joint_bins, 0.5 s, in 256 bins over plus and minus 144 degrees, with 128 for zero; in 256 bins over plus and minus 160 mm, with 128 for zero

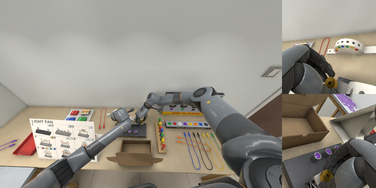R joints 72 38 -116 57 -19 52 63, 545 -90 111, -1 0 -100, -34 94 0, 21, tips 18 28 123, 25 66 124, 6 64 124, -14 42 56. L joints 30 19 -55 83 -2 -87 95, 582 94 114, -1 1 -100, -79 -61 0, 21, tips 16 -28 123, 25 -65 125, 6 -65 124, -13 -42 57. Torso joints 819. Base. Camera 133 -14 781, 73 -13 -67, -17 -99 0

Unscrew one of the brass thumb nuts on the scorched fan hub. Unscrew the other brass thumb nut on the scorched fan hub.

132 139 122 157 134 80 164 101 127 122 128 128 133 128 128 138 128 128 126 134 131 148 121 138 151 163 85 101 129 134 128 129 121 128 128 122 128 128 129 135 128 128 128 128
